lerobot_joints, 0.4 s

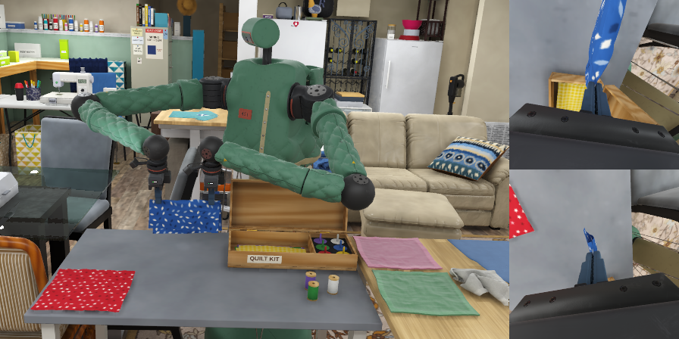R joints 84 43 -95 116 -89 93 -44, 632 -144 210, -20 -10 -97, -87 -44 23, 2. L joints 63 36 -73 124 84 -97 23, 547 24 212, -20 -10 -97, -87 -45 22, 2. Torso joints 773. Base. Camera 2056 880 836, -87 -40 -28, -43 90 5
{"right_j1.pos": 84.0, "right_j2.pos": 43.3, "right_j3.pos": -95.3, "right_j4.pos": 116.2, "right_j5.pos": -89.3, "right_j6.pos": 92.5, "right_j7.pos": -43.7, "right_grip.pos": 2, "left_j1.pos": 63.0, "left_j2.pos": 35.6, "left_j3.pos": -73.4, "left_j4.pos": 124.0, "left_j5.pos": 83.5, "left_j6.pos": -97.4, "left_j7.pos": 22.5, "left_grip.pos": 2, "t1.pos": 773.0, "forward.pos": 0.0, "left.pos": 0.0, "turn_left.pos": 0.0}

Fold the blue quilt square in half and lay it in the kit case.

{"right_j1.pos": 83.9, "right_j2.pos": 37.1, "right_j3.pos": -95.9, "right_j4.pos": 117.5, "right_j5.pos": -86.9, "right_j6.pos": 92.9, "right_j7.pos": -36.2, "right_grip.pos": 2, "left_j1.pos": 60.6, "left_j2.pos": 43.9, "left_j3.pos": -71.6, "left_j4.pos": 129.9, "left_j5.pos": 86.4, "left_j6.pos": -96.0, "left_j7.pos": 20.2, "left_grip.pos": 1, "t1.pos": 772.4, "forward.pos": 0.0, "left.pos": -0.1, "turn_left.pos": 0.0}
